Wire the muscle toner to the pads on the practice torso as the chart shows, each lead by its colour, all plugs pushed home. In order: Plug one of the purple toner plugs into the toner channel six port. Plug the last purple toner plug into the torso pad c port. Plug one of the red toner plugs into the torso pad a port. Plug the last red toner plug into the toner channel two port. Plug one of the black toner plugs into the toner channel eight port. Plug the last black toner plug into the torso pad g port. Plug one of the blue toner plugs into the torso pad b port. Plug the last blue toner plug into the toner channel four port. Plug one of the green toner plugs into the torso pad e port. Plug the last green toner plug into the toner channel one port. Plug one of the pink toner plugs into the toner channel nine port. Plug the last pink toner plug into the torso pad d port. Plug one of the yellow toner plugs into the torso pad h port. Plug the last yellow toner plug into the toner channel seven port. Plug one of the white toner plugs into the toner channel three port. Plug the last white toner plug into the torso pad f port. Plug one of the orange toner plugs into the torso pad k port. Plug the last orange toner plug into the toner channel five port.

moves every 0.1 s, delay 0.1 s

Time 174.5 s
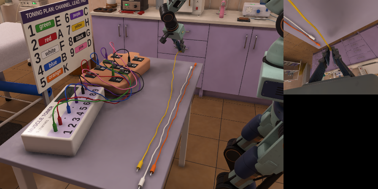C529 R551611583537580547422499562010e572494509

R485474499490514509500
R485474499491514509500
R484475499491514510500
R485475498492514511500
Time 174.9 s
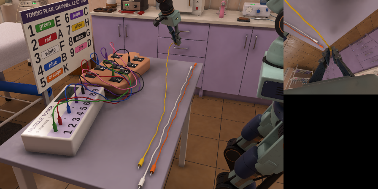C529 R544599582532591527436500577010e579493514

R485476498492514511500
R484477498493514511500
R483479498493514512500
R483481497494513512500
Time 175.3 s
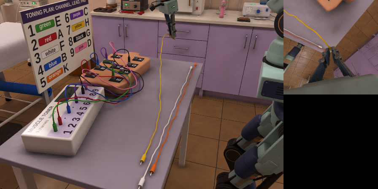C529 R537589581520597511453500588010e583493517

R482483496495513512500
R480485496495514513500
R478488496496514513500
R477491495497513513500
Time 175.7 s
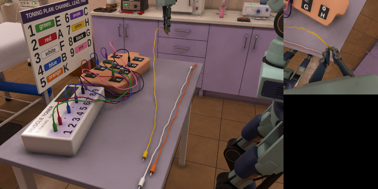C529 R529581580503600501472500596010e587492519

R475494494497514513500e511496502
R474497493498514514500
R473500493499514514500
R472501492500513514500
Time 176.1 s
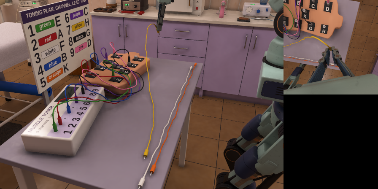C529 R518579577483599499492500600010e591490520

R471503492500513514500
R471505492500514514500
R472507493502514513500
R472510492503513513500
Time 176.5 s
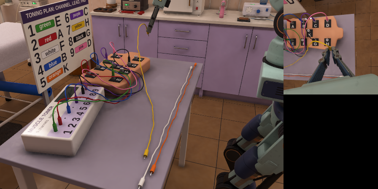C529 R505581574464593504513500599010e593487517

R473516492503513513500
R475522493503512512500
R482529494503509509500
R488532496502506506500
